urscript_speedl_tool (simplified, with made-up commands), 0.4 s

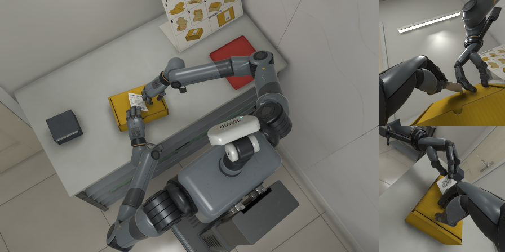R -104 1477 644, -5 100 -2, -91 -5 -40, 21, tips 17 28 123, 25 65 124, 6 65 125, -14 66 121. L -173 1433 574, -9 44 89, 22 88 -41, 0, tips 16 -43 122, 24 -52 125, 6 -53 123, -13 -48 120. Base. Camera 1572, 3 94 33, 100 -4 0

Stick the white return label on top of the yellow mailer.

right: speedl(in_tool([0.000, 0.000, 0.000, 0.00, 0.00, 0.00]), a=5)
right: rq_move(206)
right: set_thumb([0.000, 0.003, 0.000])
right: set_index([0.000, 0.000, 0.000])
right: set_middle([0.000, 0.000, 0.000])
right: set_ring([0.000, 0.000, 0.000])
left: speedl(in_tool([0.005, -0.067, -0.014, 0.00, 0.00, 0.00]), a=5)
left: rq_move(255)
left: set_thumb([0.000, 0.000, 0.000])
left: set_index([0.000, 0.000, 0.000])
left: set_middle([0.000, 0.000, 0.000])
left: set_ring([0.000, 0.000, 0.000])
set_base([0.000, 0.000, 0.000])
